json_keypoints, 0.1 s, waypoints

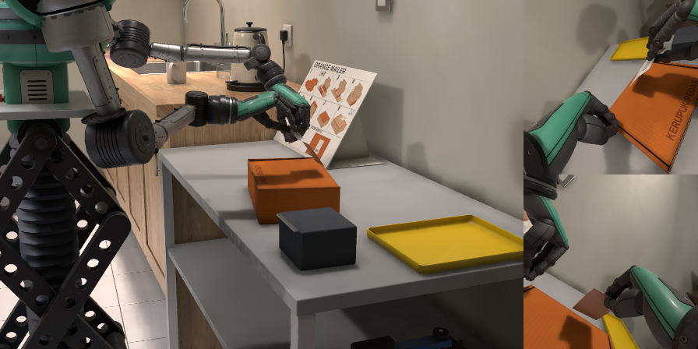R 510 44 958, 73 -17 -66, 66 -9 75, 0, tips 15 43 124, 21 53 126, 4 55 125, -12 50 121, -28 50 109. L 564 189 905, -14 -15 -98, -73 68 0, 0, tips 14 -41 124, 21 -51 126, 5 -50 125, -13 -51 122, -27 -53 110. Base. Camera -42 -1318 1249, 32 91 -26, 94 -33 0
{"right": {"points": [422.4, 64.8, 1037.4, 503.3, 45.0, 950.4, 516.4, 43.2, 965.3], "thumb": [14.8, 43.0, 123.6], "index": [20.6, 53.2, 125.8], "middle": [4.2, 54.6, 125.0], "ring": [-12.2, 50.0, 120.6], "little": [-27.7, 50.2, 108.8]}, "left": {"points": [580.9, 207.3, 1022.2, 556.5, 196.0, 904.8, 571.2, 182.4, 904.8], "thumb": [14.5, -41.0, 123.7], "index": [21.2, -50.9, 125.6], "middle": [4.6, -49.6, 124.8], "ring": [-12.5, -51.0, 121.8], "little": [-27.3, -53.2, 109.6]}, "base": [0.0, 0.0, 0.000]}

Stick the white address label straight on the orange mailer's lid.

{"right": {"points": [418.9, 65.5, 1031.3, 499.7, 45.8, 944.1, 513.2, 43.0, 959.8], "thumb": [16.9, 54.6, 119.1], "index": [20.2, 44.6, 122.9], "middle": [4.4, 50.4, 123.1], "ring": [-12.1, 50.1, 120.6], "little": [-27.6, 50.5, 108.9]}, "left": {"points": [581.1, 207.0, 1022.0, 557.1, 195.7, 904.6, 571.8, 182.1, 904.6], "thumb": [15.3, -43.9, 123.1], "index": [20.9, -48.4, 124.3], "middle": [4.3, -48.1, 123.9], "ring": [-12.5, -51.2, 121.7], "little": [-27.4, -54.0, 109.6]}, "base": [-0.4, 0.6, 0.000]}
